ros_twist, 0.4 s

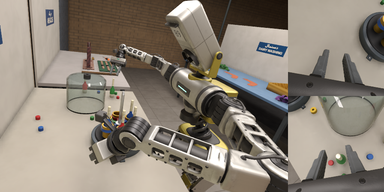R 319 -597 189, 33 55 -76, 86 -51 0, 40. L 474 202 171, 32 -56 -77, -87 -50 0, 30. Base. Camera 525 645 571, -32 -86 -39, -95 28 16

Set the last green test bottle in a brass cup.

right_twist: {linear: {x: -0.002, y: 0.000, z: -0.010}, angular: {x: 0.00, y: 0.00, z: 0.01}}
right_gripper: {position: 0.040}
left_twist: {linear: {x: 0.000, y: 0.001, z: 0.000}, angular: {x: 0.00, y: 0.00, z: 0.00}}
left_gripper: {position: 0.030}
cmd_vel: {linear: {x: 0.000, y: 0.000}, angular: {z: 0.000}}
